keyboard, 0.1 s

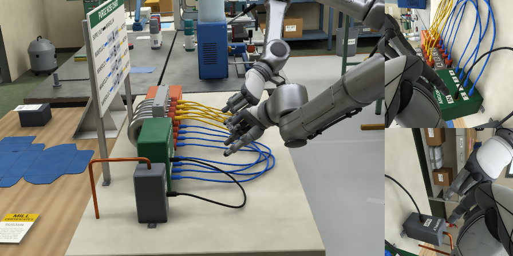R 76 483 1292, -78 63 5, -3 5 -100, 42, tips 12 11 134, 16 91 136, 7 47 80, -11 44 72. L 69 518 1149, -75 67 -1, -3 -5 -100, 42, tips 12 -11 134, 16 -91 135, 7 -47 80, -11 -44 71. Base. Camera 724, -2 37 93, 100 5 0

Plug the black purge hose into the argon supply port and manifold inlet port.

esc
